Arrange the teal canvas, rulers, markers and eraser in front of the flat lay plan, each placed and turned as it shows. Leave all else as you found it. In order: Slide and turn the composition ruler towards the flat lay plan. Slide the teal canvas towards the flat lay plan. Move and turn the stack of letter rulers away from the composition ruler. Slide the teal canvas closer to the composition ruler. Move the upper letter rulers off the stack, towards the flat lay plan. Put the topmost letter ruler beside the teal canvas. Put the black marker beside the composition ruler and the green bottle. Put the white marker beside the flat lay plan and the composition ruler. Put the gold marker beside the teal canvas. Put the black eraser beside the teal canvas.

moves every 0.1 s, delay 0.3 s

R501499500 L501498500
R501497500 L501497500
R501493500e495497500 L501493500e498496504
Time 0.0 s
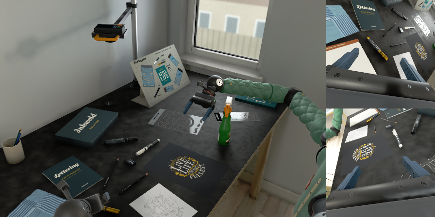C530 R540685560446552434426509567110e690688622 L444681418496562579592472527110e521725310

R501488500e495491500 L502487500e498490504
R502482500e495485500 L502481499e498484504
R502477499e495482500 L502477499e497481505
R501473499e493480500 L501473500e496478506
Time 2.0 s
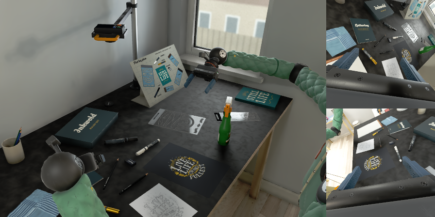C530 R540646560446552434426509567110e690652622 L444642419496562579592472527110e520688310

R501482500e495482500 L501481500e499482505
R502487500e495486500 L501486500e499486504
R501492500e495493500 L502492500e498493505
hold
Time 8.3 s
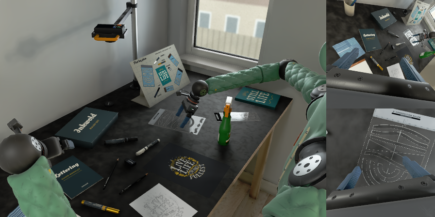C530 R525712591453588493486500599110e674646621 L422631419496562578592472527110e500675310

hold
hold
hold
R498502496500503500500
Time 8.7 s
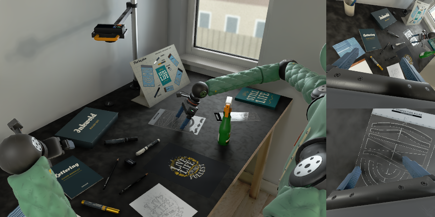C530 R525714591453588493486500599110e674646621 L422631418496562579592472527110e499675310

R496502492500507500500
R493502488500510500500
R492502487500512500500
R491502487500514500500
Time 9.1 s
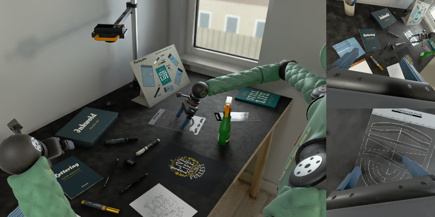C530 R525714590453588494487500599110e673646621 L422631419496562579592472527110e499675311

R491502489500515500500
R491502491500515500500
R491502494500515500500
R491502496500514500500
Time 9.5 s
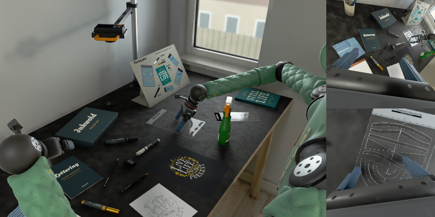C530 R522714586453588502504500600110e668649621 L422631419496562579592472527110e499675311

R492502499500512499500
R493502500500511499500
R495502502500509500500
R497502502500506500500
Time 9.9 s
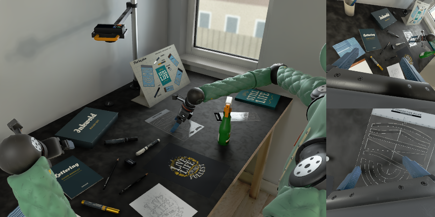C530 R518714583454588512525500597110e661652620 L422631419496562579592472527110e499675310

R498502502500505500500
hold
hold
hold
